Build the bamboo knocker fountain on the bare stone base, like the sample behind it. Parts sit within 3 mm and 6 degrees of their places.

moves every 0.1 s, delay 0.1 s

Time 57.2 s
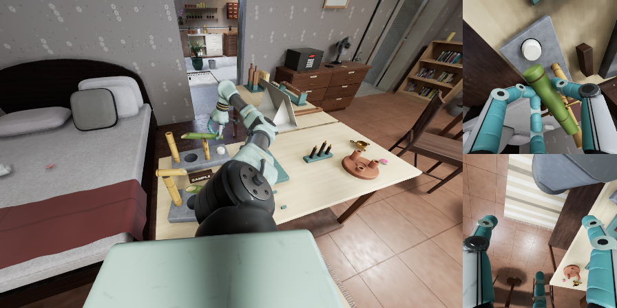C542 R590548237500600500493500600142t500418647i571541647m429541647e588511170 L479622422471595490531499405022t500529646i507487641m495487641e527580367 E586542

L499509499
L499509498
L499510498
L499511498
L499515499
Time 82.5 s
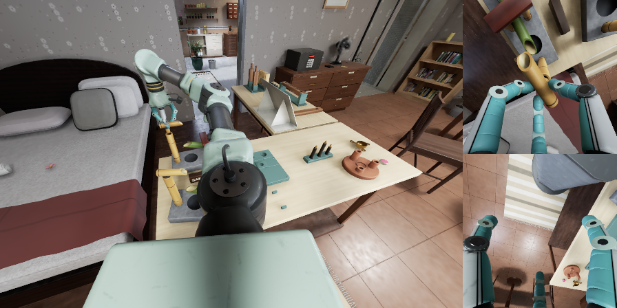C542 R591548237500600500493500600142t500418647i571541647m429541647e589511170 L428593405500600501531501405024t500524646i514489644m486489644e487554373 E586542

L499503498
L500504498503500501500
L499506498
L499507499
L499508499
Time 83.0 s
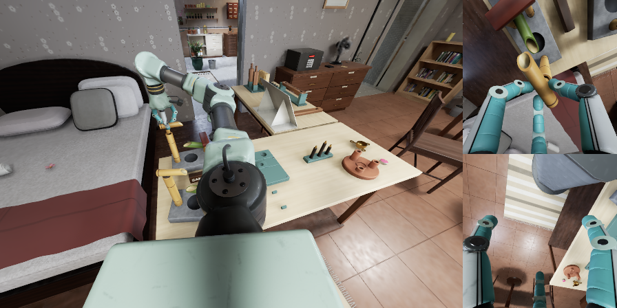C542 R591548237500600500493500600142t500418647i571541647m429541647e589511170 L428594405499600505531505405024t500524646i514489644m486489644e490553374 E586542

L499507499
L499507499
L499507499
L500508499
L500508499
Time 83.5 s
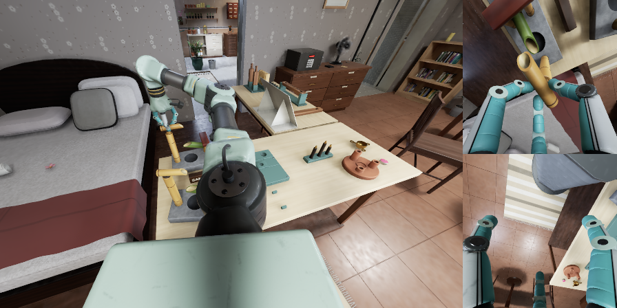C542 R591548237500600500493500600142t500418647i571541647m429541647e589511170 L428597405498600505531506405024t500524646i514489644m486489644e491554374 E586542

L500508499
L499507499
L499507499
L499507499
L499507499
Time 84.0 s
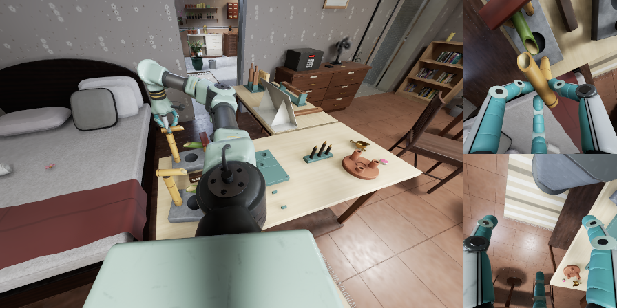C542 R590548237500600500493500600142t500418647i571541647m429541647e589511170 L428600405498600505531506405024t500524646i514489644m486489644e492554374 E586542

L499506499
hold
hold
hold
hold
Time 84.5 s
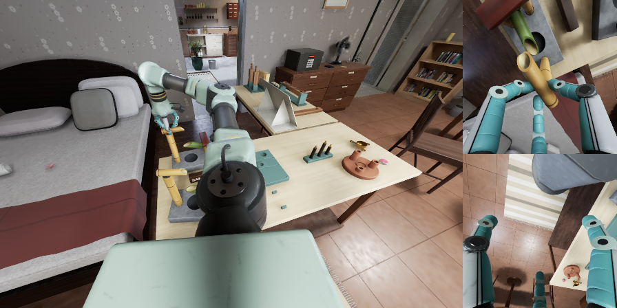C542 R590548237500600500493500600142t500418647i571541647m429541647e589511170 L428600405498600505531506405024t500524646i514489644m486489644e492554374 E586542

L499502499t500493498i499504499m501504499
L499501499t500499500i504501501m495501501
Lt500506500i511497502m488497502
Lt500508501i513495503m486496503
Lt500508500i513495502m487495502
Lt500504500i506497501m494497501
Lt500501500m498499500
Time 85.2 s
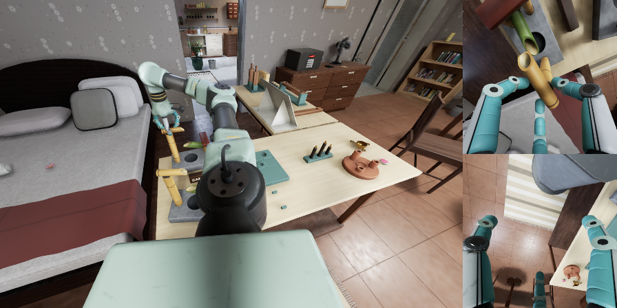C542 R590548237500600500493500600142t500418647i571541647m429541647e589511170 L428601405499600505531506405049t500533646i528484647m472484647e492554374 E586542

hold
L499495498t500508500i507496500m493496500
L499485498t500517500i515492500m485491500
L500475494t500524500i521488500m479488500
L503468487t500527500i524486500m476486500
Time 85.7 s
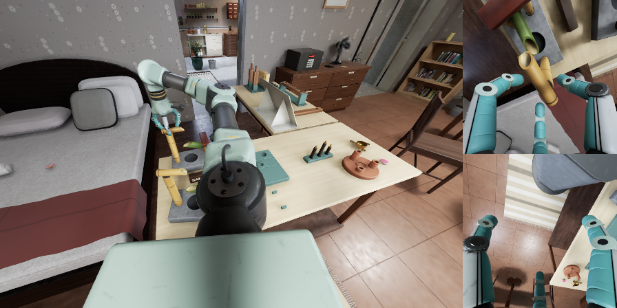C542 R591548237500600500493500600142t500418647i571541647m429541647e589511170 L428595404498600505531506405086t500552647i544475647m456475647e491554374 E586542

L508466473499500499500t500524500i524486499m476486499
L516467456498500499500t500524500i522487499m478487499
L521472445497500499500t500514500i516491499m484491499
L523477440497500499500t500508500
L521482445497500498500t500506499
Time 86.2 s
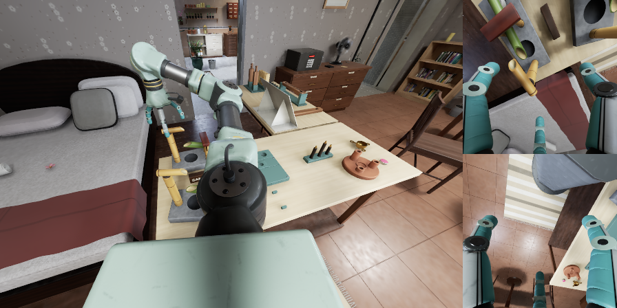C542 R591548237500600500493500600142t500418647i571541647m429541647e589511170 L435583387499600503531503405142t500579647i571459646m429459646e498552374 E586542

L516487456497500498500t500504499
L510492470t500502499
Lt500499500
hold
hold
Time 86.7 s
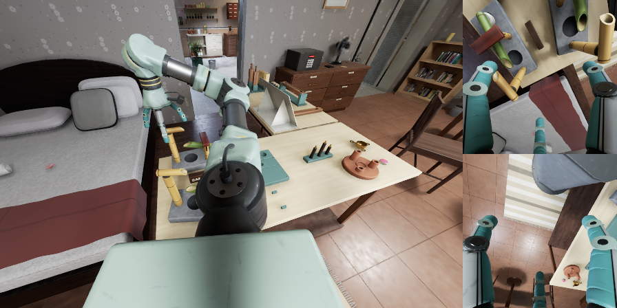C542 R590548237500600500493500600142t500418647i571541647m429541647e589511170 L438580377500600501531501405142t500582646i571459646m429459646e502550374 E586542

hold
hold
hold
hold
hold
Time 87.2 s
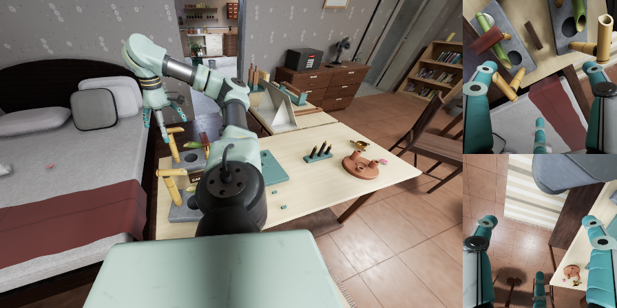C542 R590548237500600500493500600142t500418647i571541647m429541647e589511170 L439580377500600500531500405142t500582646i571459646m429459646e502550374 E586542

hold
hold
hold
hold
hold
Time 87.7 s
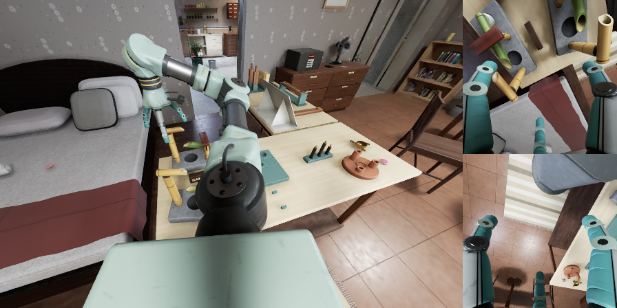C542 R590548237500600500493500600142t500418647i571541647m429541647e589511170 L439580377500600500531500405142t500582646i571459646m429459646e502550374 E586542

done
